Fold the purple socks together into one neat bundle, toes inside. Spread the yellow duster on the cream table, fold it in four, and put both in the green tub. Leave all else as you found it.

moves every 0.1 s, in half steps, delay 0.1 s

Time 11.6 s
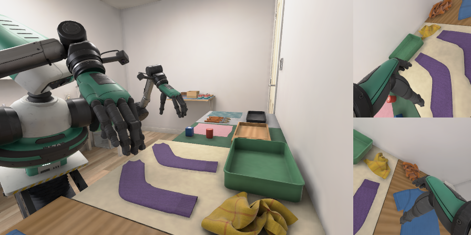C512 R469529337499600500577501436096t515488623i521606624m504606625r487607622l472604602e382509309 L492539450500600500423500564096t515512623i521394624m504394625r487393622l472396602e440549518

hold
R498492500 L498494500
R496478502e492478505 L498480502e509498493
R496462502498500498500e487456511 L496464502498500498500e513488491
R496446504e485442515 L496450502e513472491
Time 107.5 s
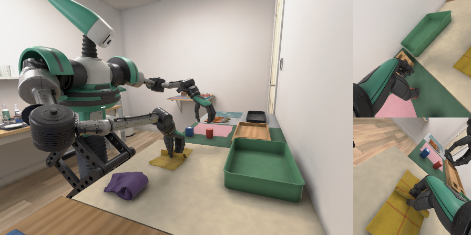C512 R491584438500600500538500593002t515534626i521552626m504551626r487547622l472549609e420528362 L535557486503600498421503561047t515484624i521422625m504423625r487422621l472420609e466513571

R498508500t502523492i499489496m501495497
Rt504535486i498484493m501493495
Rt504537484i498483492m501491495
hold
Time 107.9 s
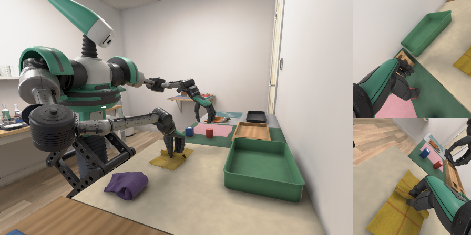C512 R491584438500600500538500593001t515535625i522551626m504551626r487547622l472549609e420528362 L535557486503600498421503561047t515484624i521422625m504423625r487422621l472420609e466513571

Rt504536483i495483492m501489494
hold
Rm500488494
R500498500500500500500
R500494504
R503484508
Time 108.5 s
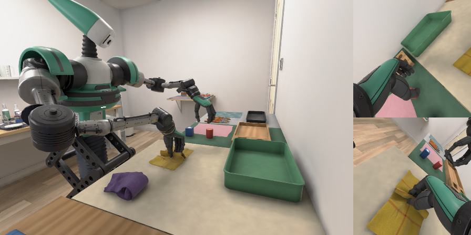C512 R491583438500600500537500593000t515537625i523551626m503552626r487547622l472549609e420528362 L535557486503600498421503561047t515484624i521422625m504423625r487422621l472420609e466513571

R505464516
R510444525
R515430537
R518426549 L500500500
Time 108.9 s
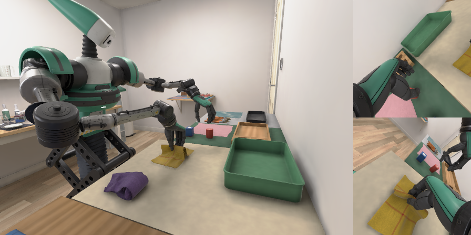C512 R492575442500600500538499593000t515537625i523551626m503552626r487547622l472549609e423526362 L535557486503600498421503561047t515484624i521422625m504423625r487422621l472420609e466513571

R523424560
R525426568
R523438560
R515456543502500500500e532478528
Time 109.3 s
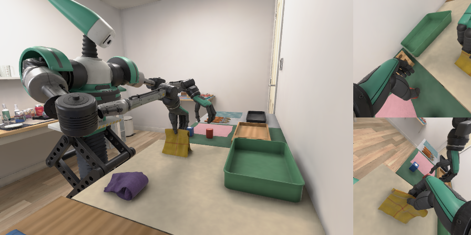C512 R497560455500600500537500593000t515537625i523551626m503552626r487547622l472549609e433521369 L535557486503600498421503561047t515484624i521422625m504423625r487422621l472420609e467513571

R502484506508500497500
R488510471514500495500
R477528442517500493500
R472532426519500492500
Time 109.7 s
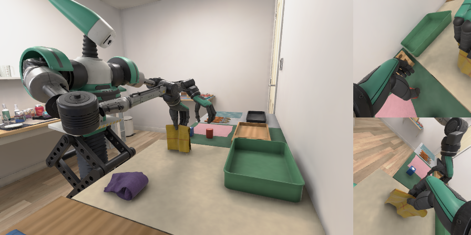C512 R497558454503600507537493592000t515537625i523551626m503552626r487547622l472549609e433520370 L535557486503600498421503561047t515484624i521422625m504423625r487422621l472420609e467513571

R468536420519500492500
R468540422519500492500
R470546424518500495500
R472550428518500495500e423516468
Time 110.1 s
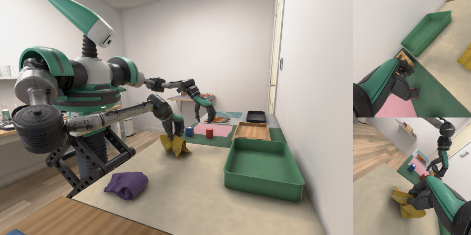C512 R491566439508598520537478590000t515537625i523551626m503552626r487547622l472549609e416527358 L535557486503600498421503561047t515484624i521422625m504423625r487422621l472420609e466513571

R475552432516500495500
R477552436512500495500
R480548445508500497500
R482540455504500498500
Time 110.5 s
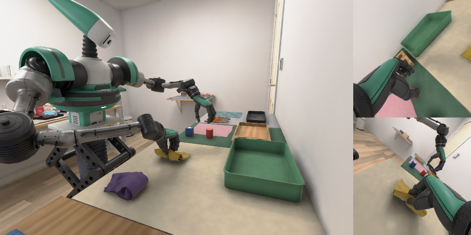C512 R485576425512595530536467587000t515537625i523551626m503552626r487547622l472549609e401530353 L535557486503600498421503561047t515484624i521422625m504423625r487422621l472420609e467513571

R486528469
R490518479t504534484m501489494
Rt503523490i497490495m501496496r500506500l499506501
R500502498t501502497i499508500m501509498r499514501l498516501
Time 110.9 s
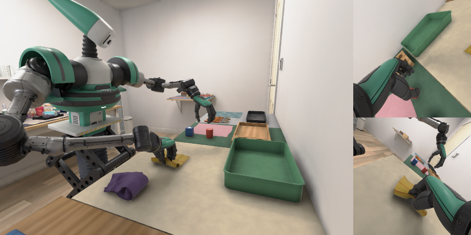C512 R483582419513594531536466587000t515537625i523552626m502552626r487547622l472549609e395532352 L535557486503600498421503561047t515484624i521422625m504423625r487422621l472420609e467513571

Rt501487500i499517500m501514500r499522500l500520500
Rt501482500i500516500m501517500r500518500
Rt500484501i500513499r501510499
Rt500494500i500505499m500506500r501504499l501506499
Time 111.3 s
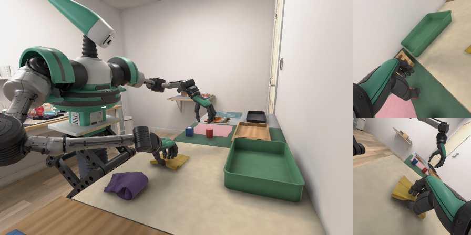C512 R483582419513594531536466587028t515525624i521568626m504568625r487569622l472569610e395532352 L535557486503600498421503561047t515484624i521422625m504423625r487422621l472420609e467513571

Rm500501500
hold
hold
hold
R498494498t500494500i500506500m500506500r500506500l500506500 L496500494500506500500t500497500i500502500m500501500r500502500l500502500
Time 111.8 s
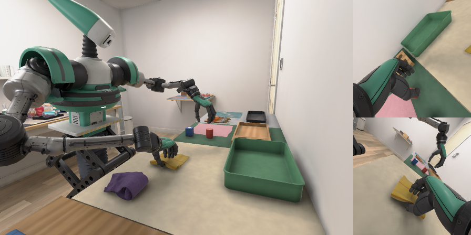C512 R483582419513594531536466587034t515522624i521571625m504571625r487571621l473574609e395532352 L535557486503600498421503561047t515484624i521422625m504423625r487422621l472420609e467513571

R498488496t500489500i500512500m500511500r500512500l500510500 L491500489500512500500t501489499i500505499m500503499
R498478494t500489500m500511500 L482498479500522500500t500496500i500502500m500501500
R497468492m500506500 L476498472500530498500t501490499i500506500m500503500
R495464488l500502500 L471498466498536498500t500504501i500499501m500500501
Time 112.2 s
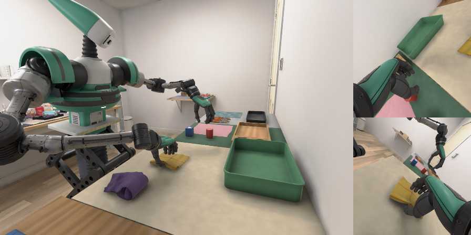C512 R483579419513594531536466587055t515512624i521582625m504582625r487582621l472583609e394531351 L533557483502600498428503570038t515478624i521426625m504424625r487424621l472422609e467513571

R491462487r500501500l500502500 L467500460498538500500i500499500
R484466479496502502500t500494500i500506500m500506500r500506500l500505500 L458500453500538500500
R480470472494506504500t500489500i500512500m500512500r500512500l500508499 L450502448500538500500
R473476464491508507500t500484500i500516500m500516500r500513500l500511497 L439504441500538500500
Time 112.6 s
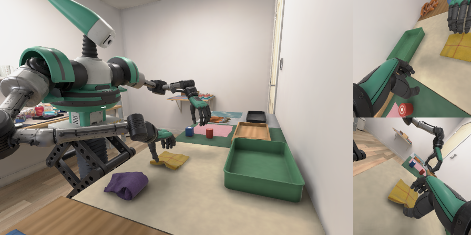C512 R480571415512595529537468587064t515507624i521586625m504586625r487587621l472588609e392527349 L525558474502600497450504586041t515481624i521426625m504425626r487424621l472422609e469517568

R467480459489508507500t500484499i500513500m500517500r500516500l500512495e464458477 L433504435500538500500
R464482457489510507500t500488499i500508500m500512500r500510500l500511495 L430506431500538500500
R464482455489510507500i500504500r500506500 L430506431498538500500
R464482457487510507500i500503499r500504500 L428506431498538500500
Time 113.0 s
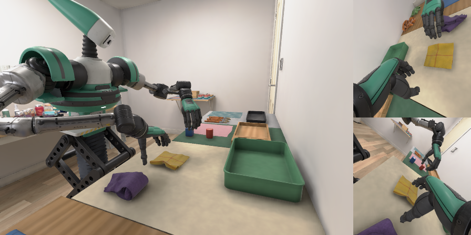C512 R473567406510597521544477587096t515489623i521603625m504605626r487604622l472603603e385519344 L511559460501600497475503597041t515481625i521425625m504425626r487424621l472422609e472523562

R464480457487510507500i500502499 L429506433500538498500
R464484457489510507500 L432508431500540498500
R464490455488508505500 L438510431500540500500
R464500457488504505500 L446516428500538500500
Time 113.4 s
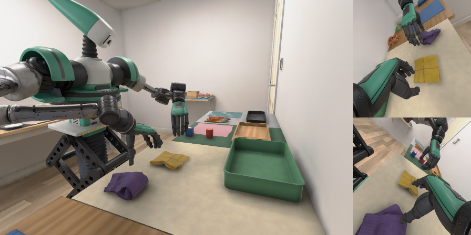C512 R466564397506599512551487585096t515488623i521602626m504606626r487607622l472603603e376512342 L497561446500600497504503600041t515481625i521425625m504425626r487424621l472422609e476531551

R466506457491502507500 L456520427500538500500
R469512458492502507500 L462526425500538500500
R471518458492500507500 L466528426500536500500
R473524464492500505500 L471530436500532500500
